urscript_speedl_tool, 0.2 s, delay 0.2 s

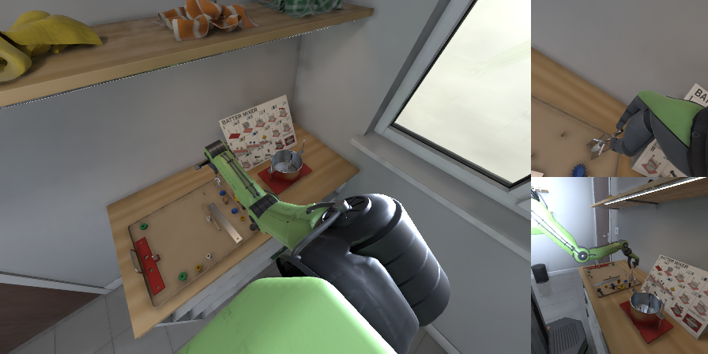R -239 638 531, 0 100 0, -53 0 85, 10, tips 15 29 124, 15 64 125, 7 44 74, -10 40 66. Base. Head -41 53. Camera 776, 0 80 61, 100 0 0

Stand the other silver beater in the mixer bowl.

speedl(in_tool([0.000, 0.000, 0.000, 0.00, 0.00, 0.00]), a=5)
rq_move(251)
set_thumb([0.000, 0.008, 0.000])
set_index([0.006, -0.014, 0.001])
set_middle([0.000, 0.000, 0.000])
set_ring([0.000, 0.000, 0.000])
set_base([0.000, 0.000, 0.00])
set_head([0.00, 0.00])
